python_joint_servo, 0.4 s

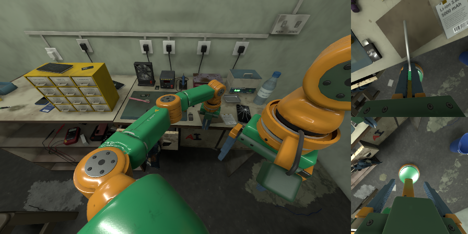R joints 126 5 -86 88 -55 97 -93, 278 20 219, 0 0 -100, 0 -100 0, 80. L joints 80 24 -75 42 76 -90 -139, 479 214 16, 1 -1 -100, 41 -91 1, 7. Torso joints 763. Camera 109 58 492, 48 48 -73, 71 -70 0
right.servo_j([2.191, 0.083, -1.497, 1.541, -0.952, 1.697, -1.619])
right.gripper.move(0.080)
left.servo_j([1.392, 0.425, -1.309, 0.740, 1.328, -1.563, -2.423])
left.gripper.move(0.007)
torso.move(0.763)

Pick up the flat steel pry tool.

right.servo_j([2.192, 0.083, -1.496, 1.544, -0.951, 1.697, -1.617])
left.servo_j([1.389, 0.425, -1.309, 0.740, 1.329, -1.564, -2.423])
left.gripper.move(0.020)
